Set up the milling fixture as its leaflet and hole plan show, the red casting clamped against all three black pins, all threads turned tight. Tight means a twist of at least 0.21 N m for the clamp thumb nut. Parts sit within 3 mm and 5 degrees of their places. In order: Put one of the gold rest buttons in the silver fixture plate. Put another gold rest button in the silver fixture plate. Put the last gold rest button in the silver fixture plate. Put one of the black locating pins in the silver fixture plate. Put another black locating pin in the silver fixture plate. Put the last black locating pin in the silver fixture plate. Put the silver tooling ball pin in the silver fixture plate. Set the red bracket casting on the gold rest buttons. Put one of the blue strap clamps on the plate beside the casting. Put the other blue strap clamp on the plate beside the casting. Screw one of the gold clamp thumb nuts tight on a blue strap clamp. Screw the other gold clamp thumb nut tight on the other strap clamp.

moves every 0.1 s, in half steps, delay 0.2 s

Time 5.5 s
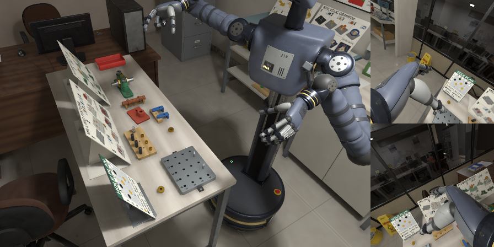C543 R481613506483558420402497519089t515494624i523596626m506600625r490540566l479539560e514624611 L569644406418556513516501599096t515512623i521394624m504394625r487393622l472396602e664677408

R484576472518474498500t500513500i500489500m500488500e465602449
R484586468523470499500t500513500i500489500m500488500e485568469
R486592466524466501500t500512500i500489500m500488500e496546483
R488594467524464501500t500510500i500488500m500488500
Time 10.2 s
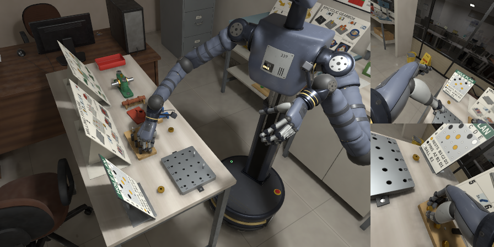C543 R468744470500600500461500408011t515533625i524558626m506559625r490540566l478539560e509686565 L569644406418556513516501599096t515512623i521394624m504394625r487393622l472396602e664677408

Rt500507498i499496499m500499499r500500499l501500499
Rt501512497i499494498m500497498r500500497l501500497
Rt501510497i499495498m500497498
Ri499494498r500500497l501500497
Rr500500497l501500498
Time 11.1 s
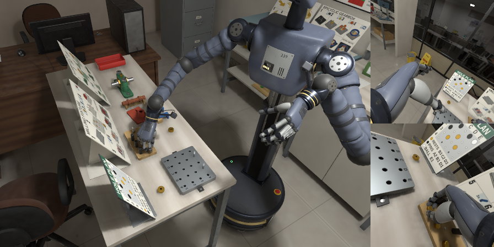C543 R468744470500600500461500408008t515534624i524557626m506558625r490540561l479539555e509686565 L569644406418556513516501599096t515512623i521394624m504394625r487393622l472396602e664677408

R500490500l500501498
R500480500
R500474500i498494498r500501499l500501498
R502472499r500501499
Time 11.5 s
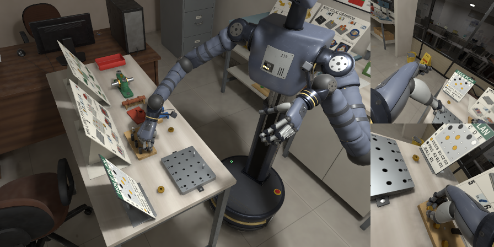C543 R468743470500600500461500408008t515534624i524557626m506558625r490540558l478540553e508686565 L569644406418556513516501599096t515512623i521394624m504394625r487393622l472396602e664677408

R514470489
R532468475t502510497r499501499l500501500
R552474459
R568482447t502511497i499493497r500501499
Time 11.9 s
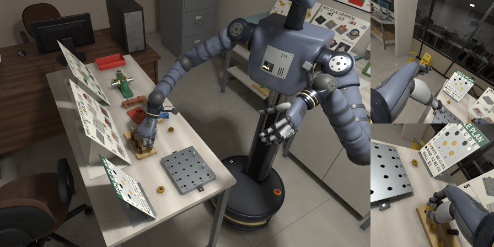C543 R471737468500600500461500408008t515534624i524557626m506558625r490541557l478541551e507685566 L569644406418556513516501599096t515512623i521394624m504394625r487393622l472396602e664677408

R581490437r500501499
R584494435
R585496436
R582500438e519520448
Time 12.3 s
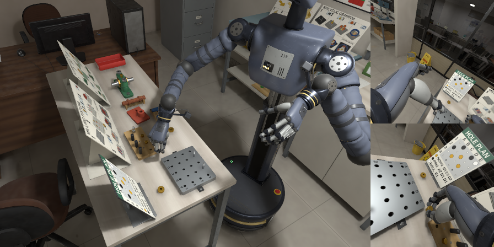C543 R486734457500600500461500408008t515534624i524557625m506557625r490543556l478542551e509688559 L569644406418556513516501599096t515512623i521394624m504394625r487393622l472396602e664677408

R572506445
R559510455
R545514466
R530516476
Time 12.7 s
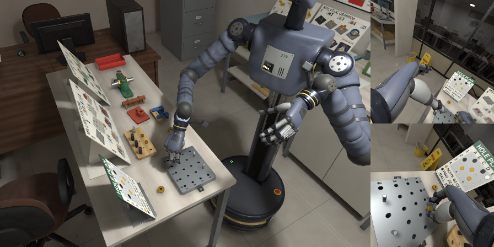C543 R503734444500600500461500408008t515534624i524557625m506557625r490543556l478542551e514693548 L569644406418556513516501599096t515512623i521394624m504394625r487393622l472396602e664677408

R517516489
R506512498
hold
R500502500
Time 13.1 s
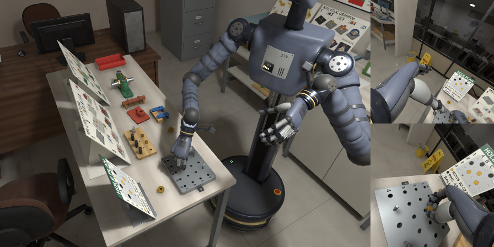C543 R509737440500600500461500408008t515534624i524557625m506557625r490543556l478542551e518696543 L569644406418556513516501599096t515512623i521394624m504394625r487393622l472396602e664677408

hold
R500500500
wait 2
R498502501
R500504500t503511497i498493498
R500508500
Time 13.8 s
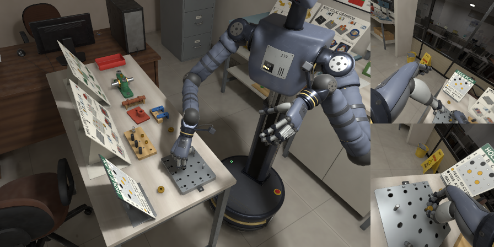C543 R509738440500600500461500408008t515534624i524557625m506557625r490543556l478542551e518696543 L569644406418556513516501599096t515512623i521394624m504394625r487393622l472396602e664677408

R500510500
R500510500
R500510500
R500510500
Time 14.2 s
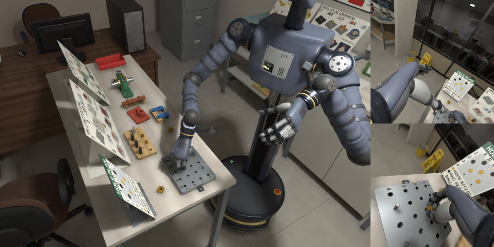C543 R508740440500600500461500408008t516534625i524557626m506557625r490543556l478542551e518696543 L569644406418556513516501599096t515512623i521394624m504394625r487393622l472396602e664677408

R500510500
R500510500
R500508500
hold
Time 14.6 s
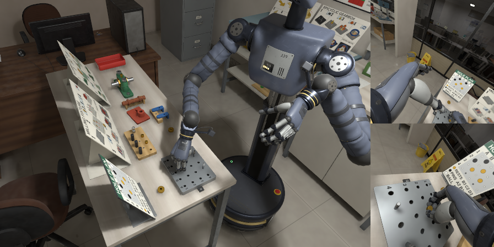C543 R509742440500600500461500408008t516534625i524557626m506557625r490543556l478542551e519697543 L569644406418556513516501599096t515512623i521394624m504394625r487393622l472396602e664677408

hold
hold
R500500500t501506498i499496498m500498499
Rt500501500i500499500m500499500
R500498500t500499500i500501500m500501500
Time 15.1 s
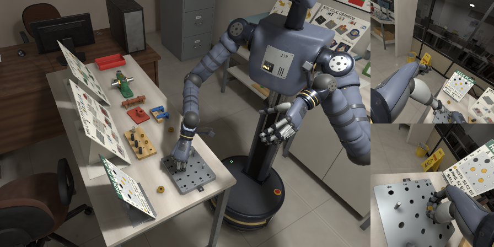C543 R509743440500600500461500408008t516534625i524557626m506557625r490543556l478542551e519697543 L569644406418556513516501599096t515512623i521394624m504394625r487393622l472396602e664677408

R500494500t500497500i500503500m500503500
R500486500t500497500i500504500m500504500
R500478500t500493500i500509500m500508500r500499502l500499501
R500484500i500509500m500508501r500499504l501498503
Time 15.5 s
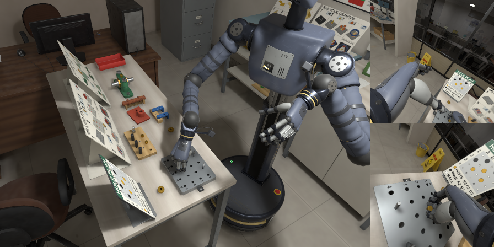C543 R509742440500600500461500408011t516532625i524559626m506559625r490543556l478542551e519697543 L569644406418556513516501599096t515512623i521394624m504394625r487393622l472396602e664677408

Rm500506500l501498506
Rr500499506l500500504
Rt499500500m500501500l500500502
R498498501r500499505l500500502
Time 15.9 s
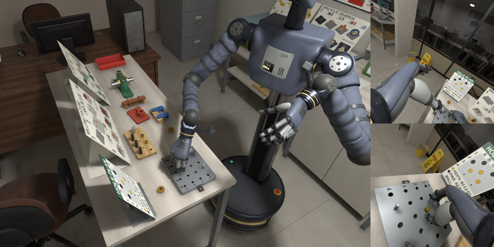C543 R509739440500600500461500408027t516526625i524568626m506567625r490542559l478540554e518696543 L569644406418556513516501599096t515512623i521394624m504394625r487393622l472396602e664677408

R493490507498506501500r500499503
R484482515498516501500r500500502
R471476528500528500500r500500501l501500501
R457472540502538499500
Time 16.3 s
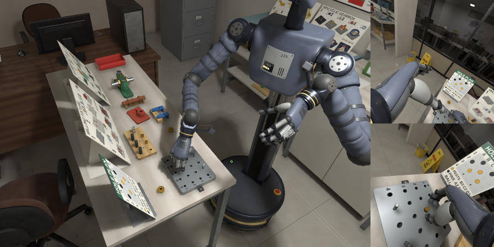C543 R508738440500600499460499408028t515526625i524569626m506568625r490540565l478540558e518696543 L569644406418556513516501599096t515512623i521394624m504394625r487393622l472396602e664677408

R446474549502548499500
R442476554500554500500l500499501
R438476556501556502500e495498518
R437480557503556501500
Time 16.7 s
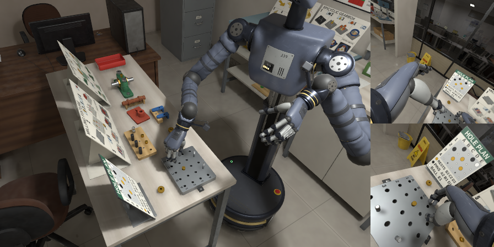C543 R499733448500600500436500423028t515526625i524569626m506568625r490540566l479540559e518697547 L569644406418556513516501599096t515512623i521394624m504394625r487393622l472396602e664677408

R436484555502556499500
R438490556500556500500
R437494557501556502500
R437500557502556499500
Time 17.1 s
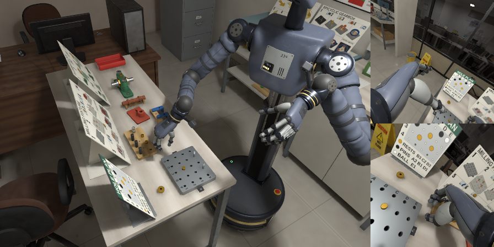C543 R485728460500600500410500456028t515526625i524569626m506568625r490540566l478539559e517697551 L569644406418556513516501599096t515512623i521394624m504394625r487393622l472396602e664677408

R438510556502556499500
R441520552501554502500
R448538545501546502500e501500494
R460552537500536500500
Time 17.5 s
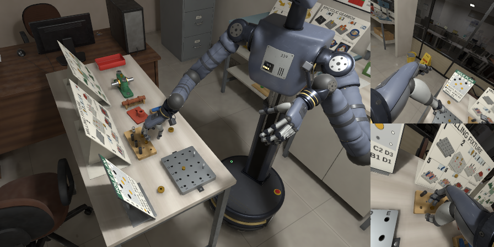C543 R471729473501600500400501497028t515526625i524569626m506568625r490540566l478539559e518697550 L569644406418556513516501599096t515512623i521394624m504394625r487393622l472396602e664677408

R475554523500524500500
R489548509
R499534503501502502500
R501520502
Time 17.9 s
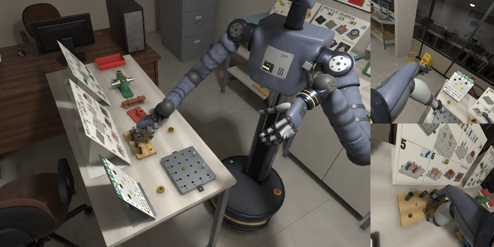C543 R462738481500600499403501525028t515526625i524569626m506568625r490540566l478539559e519698549 L569644406418556513516501599096t515512623i521394624m504394625r487393622l472396602e664677408

R500508500
hold
hold
hold
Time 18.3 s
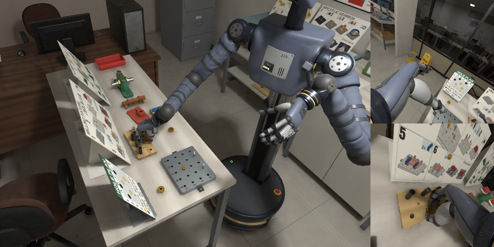C543 R462744481500600500404500526028t515526625i524569626m506568625r490540566l478539559e520699549 L569644406418556513516501599096t515512623i521394624m504394625r487393622l472396602e664677408

hold
R503502501t500507500i500493500m500495500
R503504501
R503506501i500493500m500495500
R500504500t500506500i499493500m500495500
Rt500506500i500493500m500495500
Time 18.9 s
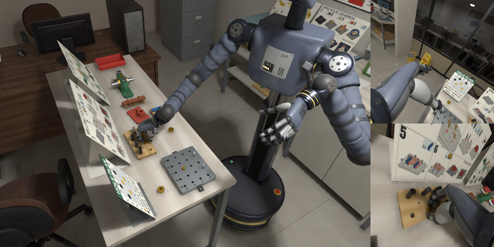C543 R462744481500600500403500526017t515531625i524563626m506564625r490540566l478539559e520699549 L569644406418556513516501599096t515512623i521394624m504394625r487393622l472396602e664677408

Rt500507499i500493499m500495500
Rt500502499i500498499m500495500
Rt501505499i499496499m500499500
Rt501510497i498494498m500498498r500500499l501500499
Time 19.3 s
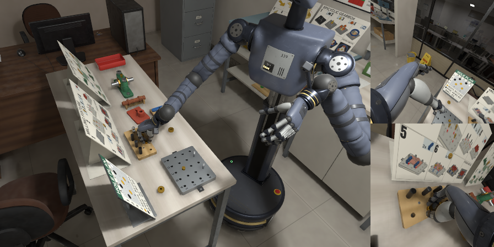C543 R462744481500600500403500526009t514534625i525557626m506559626r490540566l478539559e521699549 L569644406418556513516501599096t515512623i521394624m504394625r487393622l472396602e664677408

Rt502515496i498492498m500496498r500500497l501500497
Rm500495498
Rr500500497l501500497
Rr500500497l501501498
Rl501501498
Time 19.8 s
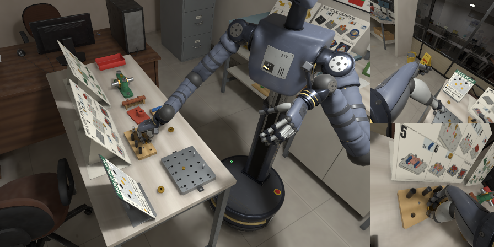C543 R462744481500600500403500526008t514535625i524557626m507558626r490540564l479539557e521699549 L569644406418556513516501599096t515512623i521394624m504394625r487393622l472396602e664677408

R498500501r500500497l500500498
R498490501
R500480500r500501497l500500498
R500474500
R502472499500498500500
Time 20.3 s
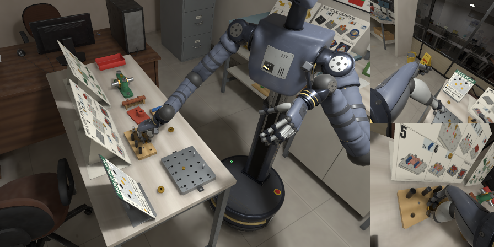C543 R462744481500600500403500526008t514535625i524557626m507558626r490540560l479539554e520699549 L569644406418556513516501599096t515512623i521394624m504394625r487393622l472396602e664677408

R513468491500490500500m499495497r500501498l500501499
R529466479500480500500
R548470464500470500500
R561476454500460500500r499501499l500501499e499498506
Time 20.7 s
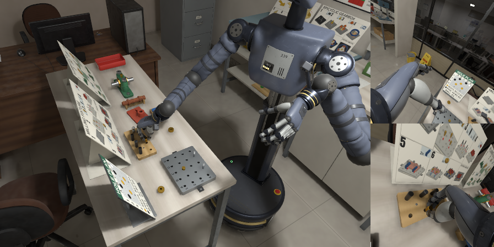C543 R463737480500600500403500523008t514535625i524557627m507558626r490541558l479540552e519698549 L569644406418556513516501599096t515512623i521394624m504394625r487393622l472396602e664677408

R570482446500452500500e499498506
R573486444500448500500e501500502
R575492443501448497500e503504498
R573494444499448498500e501502494
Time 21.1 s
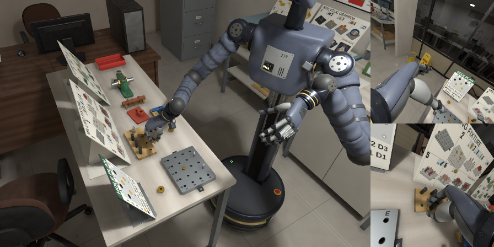C543 R476732471499600500400499494007t514535625i524557627m506558625r490542556l478541551e519698550 L569644406418556513516501599096t515512623i521394624m504394625r487393622l472396602e664677408

R575496443499448498500e502502492
R575498443499448498500e501500487
R575500443499448498500e501500483
R573504444498448501500e502498480
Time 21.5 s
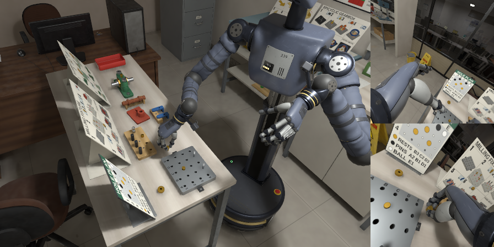C543 R492731458500600500410500456007t514535625i524557627m506558625r490542556l478541551e520699549 L569644406418556513516501599096t515512623i521394624m504394625r487393622l472396602e664677408

R572506445498450501500
R569508449499452498500
R563512453499458498500
R552514459499464498500
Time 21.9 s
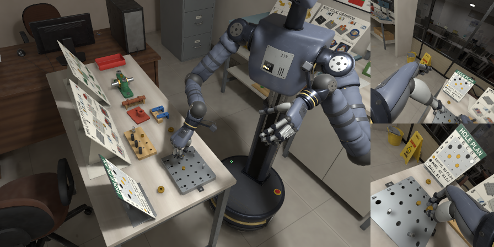C543 R509731446499600500434500425007t514535625i524557627m506558625r490542556l478541551e520698544 L569644406418556513516501599096t515512623i521394624m504394625r487393622l472396602e664677408

R540518470499472498500
R528522480500480500500
R512518490
R503512498
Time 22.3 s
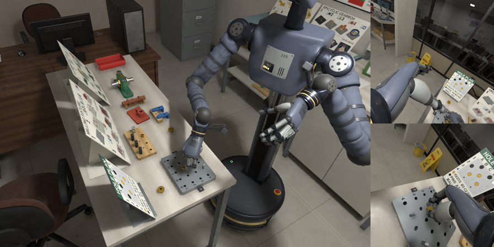C543 R521735437500600500457500410007t514535625i524557627m506558625r490542556l478541551e522698539 L569644406418556513516501599096t515512623i521394624m504394625r487393622l472396602e664677408

hold
R501502502
R500500500
hold
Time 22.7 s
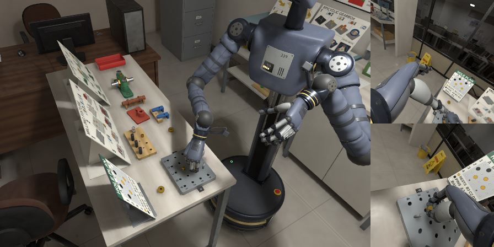C543 R522738436500600500461500408007t514535625i524557627m506558625r490542556l478541551e523699538 L569644406418556513516501599096t515512623i521394624m504394625r487393622l472396602e664677408

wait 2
R501502502496500500500
R501506502494498502500
R499510503t501512496i498491497m500496498r500501500
R499512503498500501500
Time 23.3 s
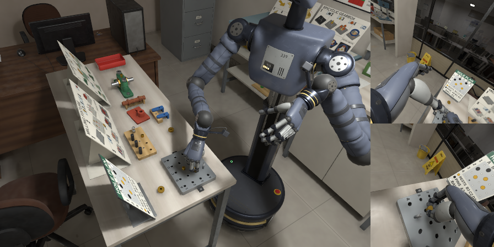C543 R522738436500600499461499408007t514535625i524557627m506558625r490542556l478541551e523699539 L569644406418556513516501599096t515512623i521394624m504394625r487393622l472396602e664677408

R501512502
R500512500
R499512498
R500510500
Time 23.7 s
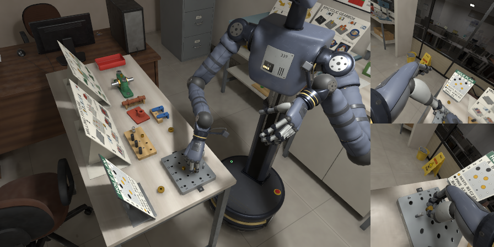C543 R523740436499600497462497408007t514535625i524556626m506559625r490543556l478541551e523700540 L569644406418556513516501599096t515512623i521394624m504394625r487393622l472396602e664677408

R500508500
hold
hold
Rt502510497i499494498m500496499
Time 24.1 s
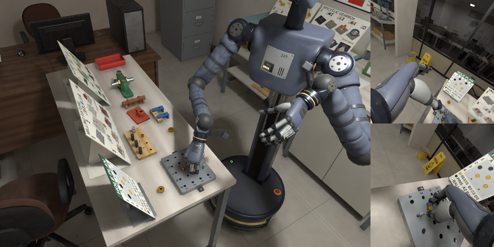C543 R523743436499600497462497408007t514535625i524556626m506559625r490543556l478541551e524700541 L569644406418556513516501599096t515512623i521394624m504394625r487393622l472396602e664677408

Rt501504499i500498499m500499499
R498498501t500499500i500501500m500501500
R500494500t500498500i499502500m500502500
R499486498t500497500i499503500m500503500
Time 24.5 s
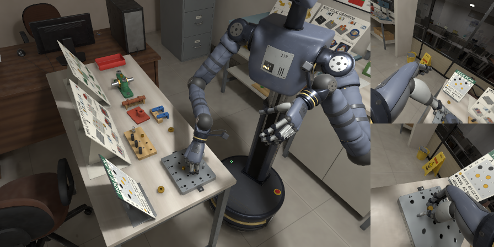C543 R523743436499600497461497408008t514535625i525556626m506559625r490543556l478541551e524700541 L569644406418556513516501599096t515512623i521394624m504394625r487393622l472396602e664677408

R500480500t500496500i500504500m500504500
R501484502t501491499i500512499m500510500r500498504l501498502
Rt501493499i500510499m500507500r500499503l501498505
R500500500i500506499m500503500r500497504l500499504
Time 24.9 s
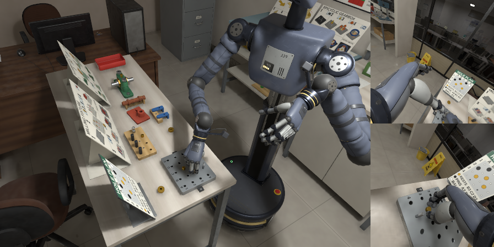C543 R522740436499600497461497408014t514531625i524560626m506562625r490543556l478541551e523700540 L569644406418556513516501599096t515512623i521394624m504394625r487393622l472396602e664677408

Rt500499500i500501500r500499505l500499503
R498500501l500500502
R491494508500506500500r500500504
R480486517500516500500l500500502
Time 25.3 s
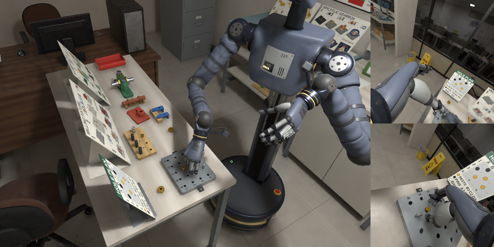C543 R522739436499600497461497408029t515525624i524569625m506568625r490540561l478539555e523700540 L569644406418556513516501599096t515512623i521394624m504394625r487393622l472396602e664677408

R463480531502528499500r500500502e493498519
R446478546502540499500l500500502e490498525
R434478556500548500500l501500502
R428478562500554500500
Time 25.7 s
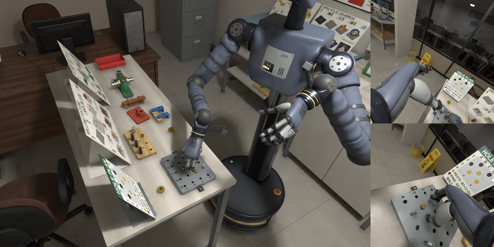C543 R518737440499600497451497413028t514525624i524569626m506568625r490540565l478539558e523700543 L569644406418556513516501599096t515512623i521394624m504394625r487393622l472396602e664677408

R425480565502556499500
R423482566502558499500
R422484567503558501500
R423488566503558501500e493494512
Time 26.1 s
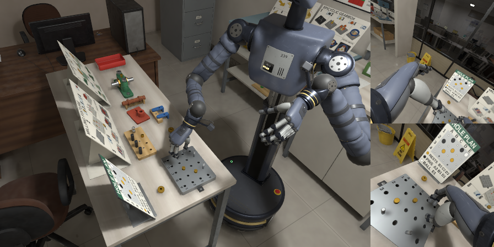C543 R502732453499600498421498438028t514525624i524569626m506568625r490540566l479539560e522700549 L569644406418556513516501599096t515512623i521394624m504394625r487393622l472396602e664677408

R423490566502558499500
R420492565502558499500
R422498567502556499500
R423502566502556499500
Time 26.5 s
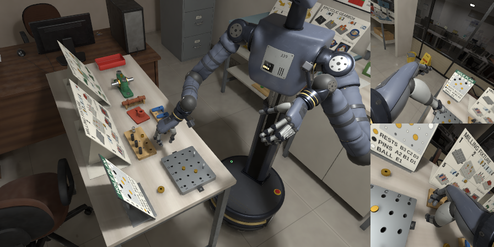C543 R485729467499600498402499478028t514525624i524569626m506568625r490540566l479539560e521699552 L569644406418556513516501599096t515512623i521394624m504394625r487393622l472396602e664677408

R423510566502556499500
R426518562502556499500e489490490
R435534554500550500500
R445544544501540502500
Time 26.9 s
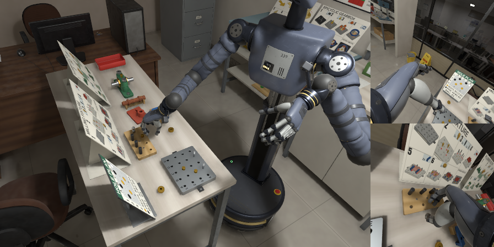C543 R468729482500600499402500521028t514525624i524569626m506568625r490540566l479539560e520699552 L569644406418556513516501599096t515512623i521394624m504394625r487393622l472396602e664677408

R468550528503524501500
R485548514501510502500
R498534504
R501520502500500500500
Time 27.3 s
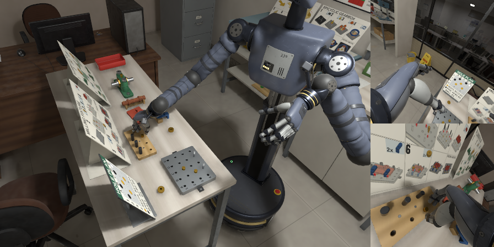C543 R456738491500600500413500549028t514525624i524569626m506568625r490540566l479539560e519698549 L568644406418556513516501599096t515512623i521394624m504394625r487393622l472396602e664677408

R500508500
hold
hold
hold
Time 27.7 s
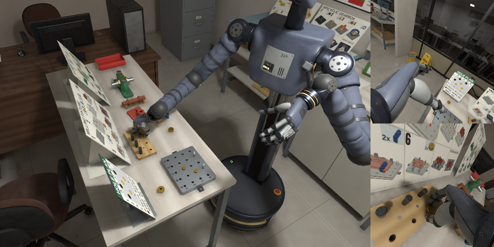C543 R456744492500600500413500550028t514525624i524569626m506568625r490540566l479539560e520699549 L569644406418556513516501599096t515512623i521394624m504394625r487393622l472396602e664677408

hold
R500502500t501505500i500494500m500495500
R500504500
R502504499t500505500i500494500m500495500
Rt500504500i500494500m500495500
R500502500t500504500i500494500m500495500
